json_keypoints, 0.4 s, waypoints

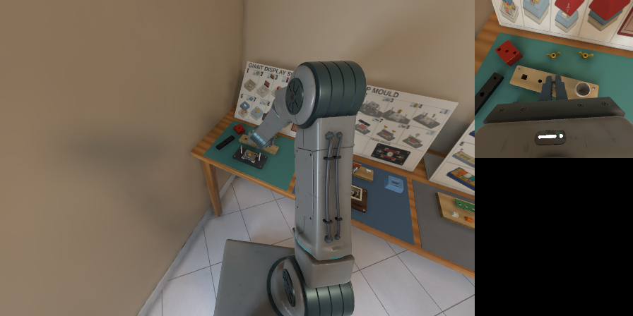R 635 129 40, 69 -1 -72, -2 -100 0, 7. Base. Camera 1 160 634, 64 8 -76, 13 -99 0
{"arm": {"points": [552.0, 130.4, 126.5, 635.0, 142.5, 39.6, 634.5, 115.9, 39.6]}, "base": [0.0, 0.0, 0.000]}

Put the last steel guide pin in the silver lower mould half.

{"arm": {"points": [520.5, 148.3, 162.4, 604.0, 147.0, 75.6, 601.1, 126.7, 75.5]}, "base": [-0.1, 0.0, 0.000]}
